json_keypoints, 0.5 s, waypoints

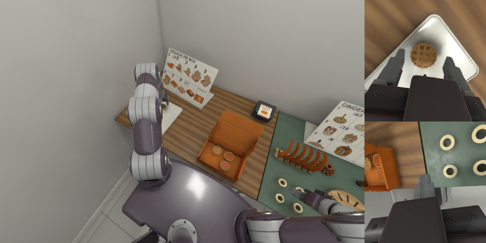R 298 -352 171, 37 31 -88, 1 -94 -33, 0. L 489 487 65, 20 15 -97, 56 -83 -1, 73. Base. Camera 2 35 838, 46 27 -84, 50 -87 0
{"right": {"points": [254.4, -389.6, 276.3, 298.2, -342.5, 174.5, 298.5, -361.4, 167.9]}, "left": {"points": [464.3, 469.7, 181.0, 514.7, 448.6, 64.5, 462.6, 525.6, 65.1]}, "base": [0.0, 0.0, 0.000]}

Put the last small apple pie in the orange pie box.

{"right": {"points": [254.7, -389.3, 276.2, 298.6, -342.1, 174.5, 298.9, -361.0, 167.8]}, "left": {"points": [463.7, 467.3, 138.2, 517.3, 442.2, 21.8, 459.6, 527.5, 22.4]}, "base": [-0.1, 0.0, 0.000]}
